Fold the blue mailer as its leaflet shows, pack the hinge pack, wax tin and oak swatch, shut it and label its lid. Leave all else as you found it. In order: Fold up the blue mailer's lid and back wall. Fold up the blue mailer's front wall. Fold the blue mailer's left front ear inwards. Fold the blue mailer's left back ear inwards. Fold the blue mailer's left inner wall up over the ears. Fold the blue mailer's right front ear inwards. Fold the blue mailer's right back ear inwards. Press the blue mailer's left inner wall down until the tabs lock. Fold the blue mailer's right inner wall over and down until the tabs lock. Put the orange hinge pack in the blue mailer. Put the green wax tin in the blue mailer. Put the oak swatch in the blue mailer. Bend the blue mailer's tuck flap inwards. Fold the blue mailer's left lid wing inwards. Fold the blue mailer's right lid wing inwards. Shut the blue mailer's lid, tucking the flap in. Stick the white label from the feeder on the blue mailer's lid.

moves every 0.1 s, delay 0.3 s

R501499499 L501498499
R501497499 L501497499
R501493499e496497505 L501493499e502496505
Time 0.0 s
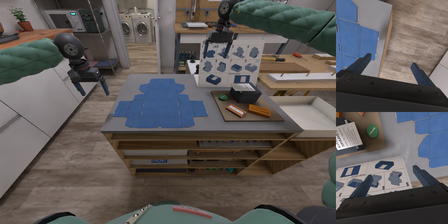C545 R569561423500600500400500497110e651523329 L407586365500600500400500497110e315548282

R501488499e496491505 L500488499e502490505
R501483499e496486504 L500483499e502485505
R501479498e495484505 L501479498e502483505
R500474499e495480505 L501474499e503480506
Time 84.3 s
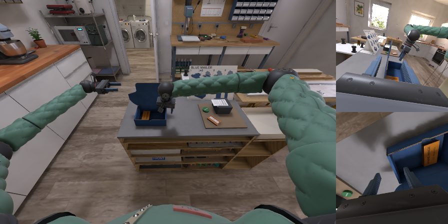C545 R500638386500598522401497514064e623561352 L417604412600500499499500400056e331602290

R551499520499517499500
R550500523499518499500
R550501524500519499500
R551501523500519499500
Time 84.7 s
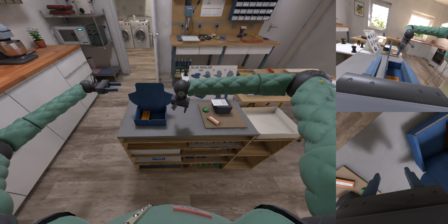C545 R523637390503598520405497531067e639558342 L417604413600500499499500400056e330602290

R551500523500519499500
R551501523500519499500e511499490
R551501523500519499500
R551500523500519499500
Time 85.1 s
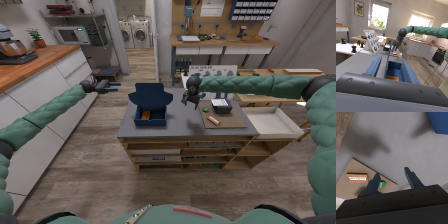C545 R544638400510598517418498557067e649559333 L417604413600500499499500400056e330602290

R551501523500519499500
R546501521500517499500
R529500512500510500500
R511499504
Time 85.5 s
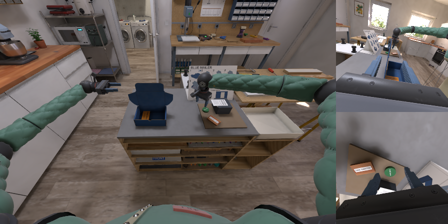C545 R566639411515598513437499578067e656559327 L417605412600500499499500400056e330602290

hold
R499498499500500499500
hold
R500499499
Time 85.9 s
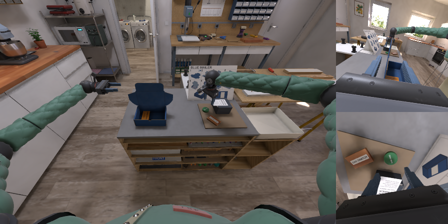C545 R579640417517598510451500587067e658559324 L417605412600500499499500400056e330602290

R500502499
R500518498
R499534497e491514508
R500541497
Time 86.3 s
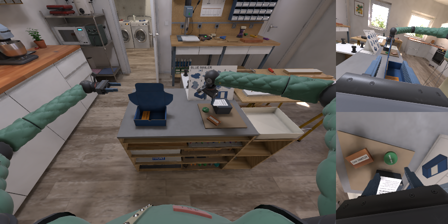C545 R579640417518598510451500587067e658559325 L417605412600500499499500400056e330602290

R500538499
R500532499
R501522499
R501512499
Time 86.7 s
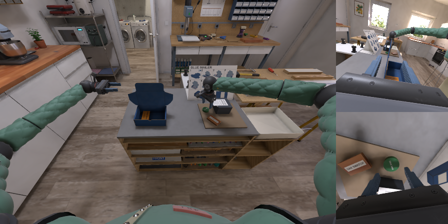C545 R578651416518598510451501587067e657563326 L417604413600500499499500400056e330602290

hold
hold
R501499499500500500492
R501499499
